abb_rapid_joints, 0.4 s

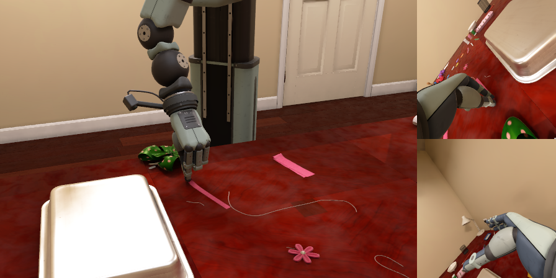R joints 144 30 10 142 -59 57 -4, 489 -81 428, 51 86 -6, 86 -51 8, 81, tips 13 -10 103, 18 89 104, 3 90 105, -11 90 102. L joints 102 -7 21 93 52 10 62, 499 190 17, 1 0 -100, -60 -80 -1, 0, tips 10 -33 106, 15 -42 105, 6 -38 53, -9 -36 47. Torso joints 752. Camera 1124 526 395, -83 -39 -40, -43 90 0
T_ROB_R: MoveAbsJ [143.6,29.8,9.7,142.3,-58.7,56.8,-4.1], vmax, fine, tool0;
T_ROB_R: g_MoveTo 80.6;
T_ROB_R: Set_thumb [12.5,-10.3,103.3];
T_ROB_R: Set_index [17.8,89.0,104.3];
T_ROB_R: Set_middle [3.3,89.6,105.3];
T_ROB_R: Set_ring [-10.6,89.9,102.2];
T_ROB_L: MoveAbsJ [101.5,-7.4,21.0,92.8,52.1,10.0,62.0], vmax, fine, tool0;
T_ROB_L: g_MoveTo 0.0;
T_ROB_L: Set_thumb [10.3,-33.4,105.9];
T_ROB_L: Set_index [14.7,-42.5,105.4];
T_ROB_L: Set_middle [5.6,-37.8,53.2];
T_ROB_L: Set_ring [-8.5,-35.8,47.2];
Set_torso [751.9];

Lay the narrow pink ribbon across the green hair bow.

T_ROB_R: MoveAbsJ [143.6,29.8,9.8,142.3,-58.8,56.9,-4.2], vmax, fine, tool0;
T_ROB_L: MoveAbsJ [107.6,-5.8,22.3,98.0,52.6,8.7,61.7], vmax, fine, tool0;
T_ROB_L: Set_thumb [14.9,-57.3,97.2];
T_ROB_L: Set_index [17.4,-23.3,96.5];
T_ROB_L: Set_middle [5.6,-37.8,53.1];
T_ROB_L: Set_ring [-8.5,-35.2,47.4];
